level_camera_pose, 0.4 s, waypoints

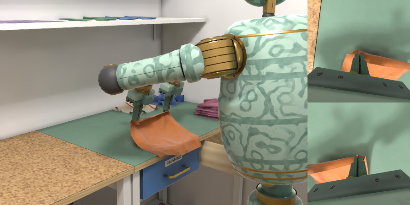R 56 412 1562, -21 96 19, 65 -1 76, 2. L -70 413 1411, -22 96 18, 65 0 76, 3. Base. Camera 1312, 0 24 97, 100 0 0
R514603641479596519565499576002 L482603603478596518565500576003 B500500500

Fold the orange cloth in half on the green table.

R506599647475594523565499576004 L474600610473594522565501576005
